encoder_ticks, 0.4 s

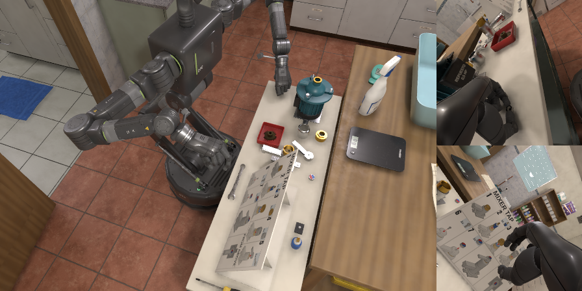R joints 108 106 -90 136 69 -51 9, 385 -391 1073, 43 -20 -88, 86 41 32, 35, tips 15 22 125, 24 72 126, 6 72 125, -10 40 66, -21 39 60. L joints 86 82 -123 125 71 -20 -10, 316 255 795, 3 -4 -100, -58 82 -5, 2, tips 18 -34 105, 18 -58 107, 6 -44 71, -10 -40 63, -21 -39 57. Torso joints 284. Base. Camera 708 -831 1976, -33 46 -82, 85 53 -4
3282,3251,1021,3596,2837,1473,2154,35,15,22,125,24,72,126,6,72,125,-10,40,66,-21,39,60,3031,2976,652,3471,2859,1821,1938,2,18,-34,105,18,-58,107,6,-44,71,-10,-40,63,-21,-39,57,284,0,0,2048

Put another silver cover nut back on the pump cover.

3282,3251,1021,3596,2837,1473,2154,36,15,21,125,24,72,126,6,71,125,-10,40,66,-21,39,60,3049,2994,664,3490,2885,1794,1923,0,19,-37,105,19,-53,106,6,-44,67,-10,-41,58,-21,-40,54,284,0,0,2048
